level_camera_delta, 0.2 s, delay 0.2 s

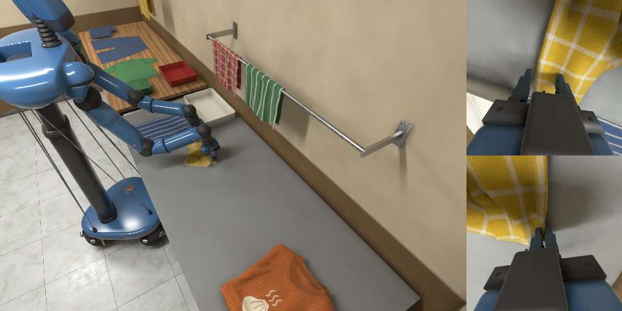R -120 1104 1115, 18 98 10, 85 -20 49, 9. L -207 1093 1287, 21 97 13, -84 24 -48, 50. Base. Camera 1133, -1 70 72, 100 1 0

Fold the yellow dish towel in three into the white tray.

R500500500500500500495 L503512497500500500500 B500500500
